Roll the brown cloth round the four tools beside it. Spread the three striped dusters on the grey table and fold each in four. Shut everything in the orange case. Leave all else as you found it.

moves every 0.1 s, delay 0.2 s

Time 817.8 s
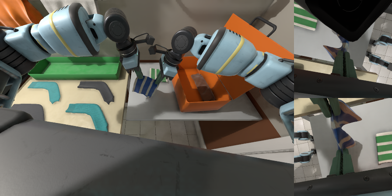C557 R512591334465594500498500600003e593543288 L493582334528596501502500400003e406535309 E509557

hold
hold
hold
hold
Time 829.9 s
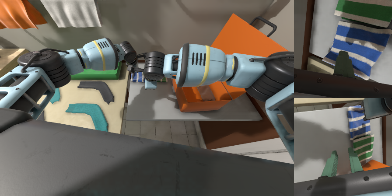C557 R501598340489587547498452588026e580540292 L484619388514591539502539408000e426552313 E509557

L497509505500499503500
L495507502500499503500
L493505501500499502500
L492503501e497497500
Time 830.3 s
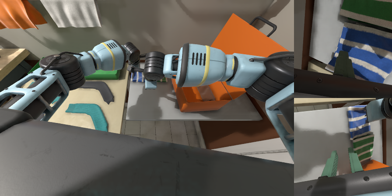C557 R501598340489587547498452588026e580540292 L484624392509592539502538408000e433554313 E509557

L490502500501499501500
L490500500
L489501500500500501500
L489500500500500501500
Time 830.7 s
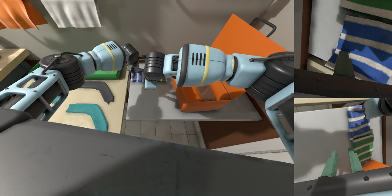C557 R501598341489587547498452588026e580540292 L481626393507592539502539408000e431554313 E509557

L490500500500499501500
L491500500500499501500
L494500500
L497500500
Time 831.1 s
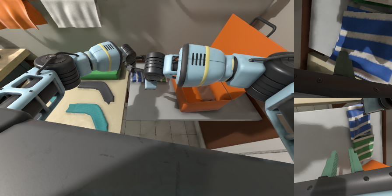C557 R501598341489587547498452588026e580540292 L476626393505592539503539408000e428553313 E509557

hold
hold
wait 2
L501497499499500500500
L501493499499501500510
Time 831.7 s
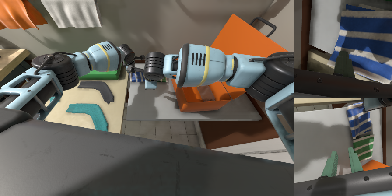C557 R501598341489587547498452588026e580540292 L475626393505592539503539408000e427553313 E509557

L502488499499502499507
L501486498499502499508
L500488499499506500500
L499492499499510501503
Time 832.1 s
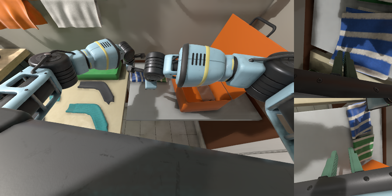C557 R501598341489587547498452588026e580540292 L475621392506592538501538407006e426551313 E509557

L498495499499514502500
L497497498499517503500
L496497499499518503500
L497498499499518503504
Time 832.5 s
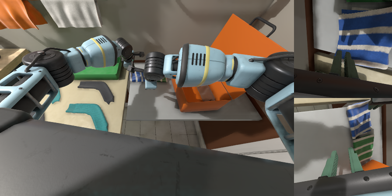C557 R501598341489587547498452588026e580540292 L474619391511593535482536409008e423550313 E509557

L497498498500519503500
L497498498500519503500e496496500
L496497498499518503500
L496497499499518503504
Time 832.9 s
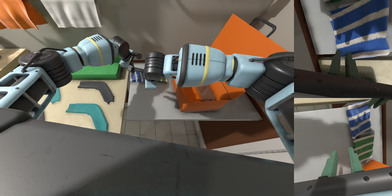C557 R501598341489587547498452588026e580540292 L473618391516594530455534417012e422550313 E509557

L496499499500518503500
L497500498501518503500
L497501498502518502500
L497502499502518501504
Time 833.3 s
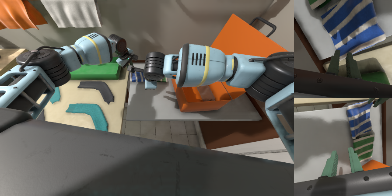C557 R501598341489587547498452588026e580540292 L472617390519595525433531433016e421550312 E509557

L497503499502518501500
L498503499503518501500
L498503499503518501500
L498503499503518501503
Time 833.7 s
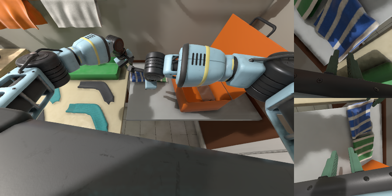C557 R501598341489587547498452588026e580540292 L470618390524594523417532454020e419551312 E509557

L497503499503518501500
L497503499503517501500
L498502499502514501500e499499500
L499502499501510500500
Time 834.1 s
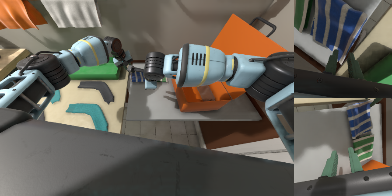C557 R501598341489587547498452588026e580540292 L469619389528594520408532479023e419553311 E509557

L499500499501505500500
hold
L500500500
hold
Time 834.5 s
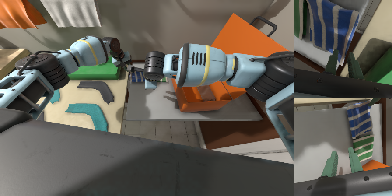C557 R501598340489587547498452588026e580539292 L469619388530594519406532489023e418552311 E509557

hold
L501502501
L501505501500500499500
L501507501
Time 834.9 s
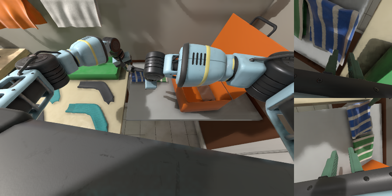C557 R501598340489587547498452588026e580540292 L469619389530594519406532488023e419553311 E509557

L501508501500499499497
L501508502500499498500
L501508502500499498497
L501506501
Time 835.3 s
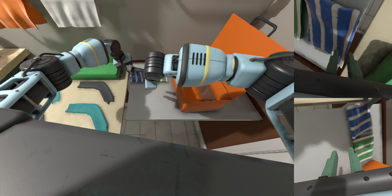C557 R501598340489587547498452588026e580540292 L469623389531593519407534488020e420555311 E509557

L501504501
hold
L501501500
L500501500500500500495
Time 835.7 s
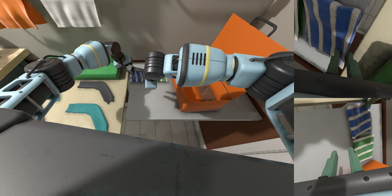C557 R501598340489587547498452588026e580540292 L470624390532593519407535487017e421556311 E509557

hold
hold
L500500500500500500497
hold
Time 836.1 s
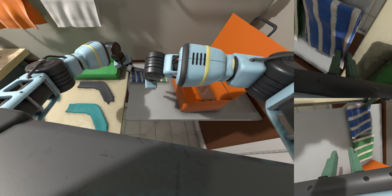C557 R501598340489587547498452588026e580540292 L470625390532593519407535487012e421556311 E509557

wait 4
L500500500500500500503
L500500500500500500503
L500500500500500500503
L500500500500500500495
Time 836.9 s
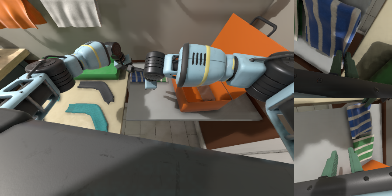C557 R501598340489587547498452588026e580540292 L470625390532593519407535487012e421556311 E509557

hold
L500500500500500500497
hold
L500500500500500500505
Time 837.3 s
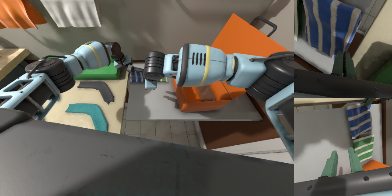C557 R501598340489587547498452588026e580540292 L470625390532593519407535487002e421556311 E509557

L500500500500500500495
hold
hold
hold
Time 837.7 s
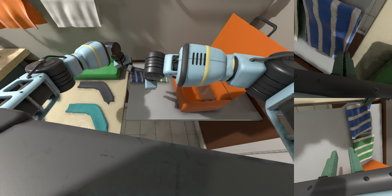C557 R501598340489587547498452588026e580540292 L470625390532593519407535487002e421556311 E509557

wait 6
L501499499501500499500
L502499498501501499500
L502498496500502499500
L504498495500503499500
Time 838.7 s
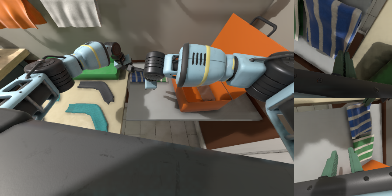C557 R501598340489587547498452588026e580540292 L470624389533592520407536488002e420556311 E509557

L504499495501503498500
L503500495500503498500
L502500495500503498500
L503500494500503498500
